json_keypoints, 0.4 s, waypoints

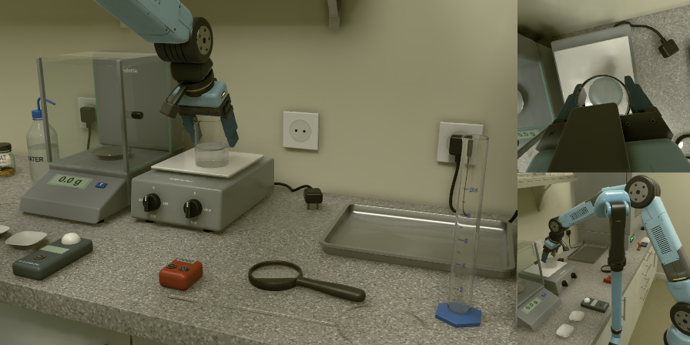R 261 764 155, 0 47 -88, 100 0 0, 74. Camera 805 -259 408, -38 88 -27, 92 40 -1
{"arm": {"points": [260.6, 708.3, 260.7, 213.6, 764.6, 154.7, 307.8, 764.1, 154.5]}}

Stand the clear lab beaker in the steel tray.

{"arm": {"points": [261.3, 708.4, 263.0, 216.2, 764.2, 157.0, 305.4, 764.6, 156.8]}}
